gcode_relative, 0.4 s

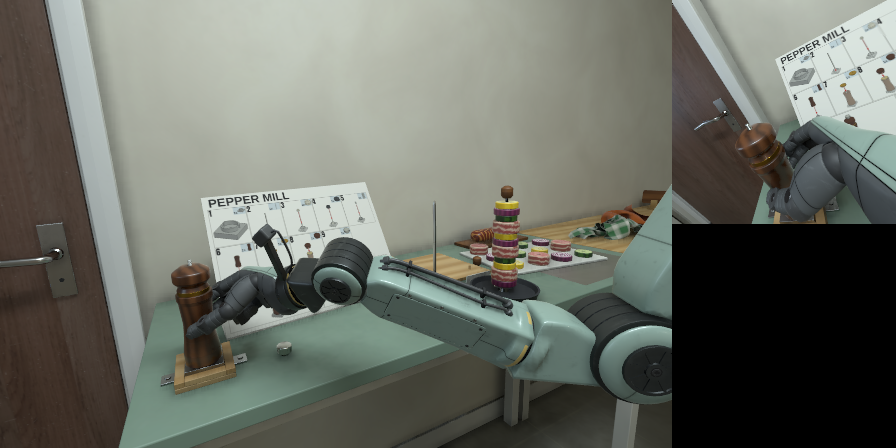R 806 132 88, 71 50 -49, 58 -81 1, 39, tips 21 27 148, 31 85 150, 8 85 149, -14 52 68. Base. Camera 404 488 325, 40 -90 -19, -92 -39 -6

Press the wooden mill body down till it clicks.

G91 G1 X-0.2 Y0.1 Z-12.2 A-0.2 B0.2 C-0.4 S24.4
